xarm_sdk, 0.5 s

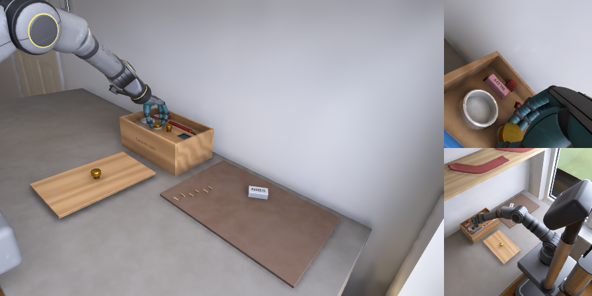R 661 197 98, 8 -3 -100, 100 0 8, 24, tips 14 19 105, 18 55 106, 4 57 105. Base. Camera 126 -512 472, 70 55 -46, 65 -76 9
arm.set_servo_cartesian([661.4, 196.7, 97.8, 175.2, 1.5, 89.9])
arm.set_gripper_position(258)
arm.move_thumb(13.6, 19.1, 104.6)
arm.move_index(18.0, 55.4, 105.7)
arm.move_middle(3.6, 57.0, 105.4)
base.move(0.0, 0.0, 0.0)

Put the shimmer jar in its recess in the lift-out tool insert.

arm.set_servo_cartesian([660.9, 196.8, 97.4, 175.1, 1.5, 90.0])
arm.set_gripper_position(282)
arm.move_thumb(13.6, 18.2, 104.6)
arm.move_index(18.1, 56.5, 105.7)
arm.move_middle(3.5, 58.1, 105.3)
base.move(0.1, 0.1, 0.0)
